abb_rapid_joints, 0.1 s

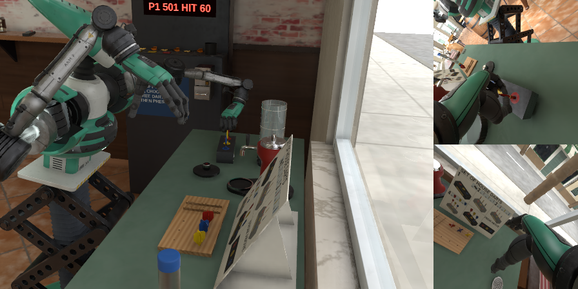R joints 112 79 -50 117 93 -105 36, 402 -327 406, 0 1 -100, 100 0 0, 96, tips 15 -12 123, 21 106 124, 4 106 125, -13 107 122, -28 104 102. L joints 110 61 -123 47 136 -103 -144, 462 508 79, 7 -5 -100, 56 83 0, 0, tips 17 -35 106, 20 -54 107, 7 -45 63, -10 -43 56, -22 -42 51. Torso joints 198. Base. Camera 662 -1153 669, -14 92 -36, 99 16 2
T_ROB_R: MoveAbsJ [112.2,79.3,-50.2,116.5,92.7,-105.2,36.2], vmax, fine, tool0;
T_ROB_R: g_MoveTo 96.0;
T_ROB_R: Set_thumb [15.0,-12.1,123.1];
T_ROB_R: Set_index [21.1,105.7,124.2];
T_ROB_R: Set_middle [4.0,106.3,125.3];
T_ROB_R: Set_ring [-12.5,106.7,121.6];
T_ROB_R: Set_little [-28.1,104.4,102.2];
T_ROB_L: MoveAbsJ [110.1,61.5,-122.7,46.5,136.0,-103.3,-144.5], vmax, fine, tool0;
T_ROB_L: g_MoveTo 0.0;
T_ROB_L: Set_thumb [17.4,-34.9,105.6];
T_ROB_L: Set_index [19.6,-54.1,107.1];
T_ROB_L: Set_middle [6.7,-44.8,62.8];
T_ROB_L: Set_ring [-10.3,-43.2,56.1];
T_ROB_L: Set_little [-22.1,-41.8,51.2];
Set_torso [198.1];
Set_base [0.0,0.0,0.0];

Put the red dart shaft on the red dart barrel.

T_ROB_R: MoveAbsJ [112.2,79.4,-50.1,116.6,92.7,-105.2,36.1], vmax, fine, tool0;
T_ROB_R: Set_thumb [14.9,-12.0,123.1];
T_ROB_L: MoveAbsJ [113.0,73.8,-119.1,59.4,137.6,-88.5,-117.7], vmax, fine, tool0;
T_ROB_L: g_MoveTo 3.2;
T_ROB_L: Set_thumb [17.4,-31.9,105.6];
T_ROB_L: Set_index [18.6,-57.1,107.1];
T_ROB_L: Set_middle [6.6,-45.0,63.5];
T_ROB_L: Set_ring [-10.4,-43.5,55.7];
T_ROB_L: Set_little [-21.7,-41.8,51.2];
Set_base [0.1,0.0,0.0];
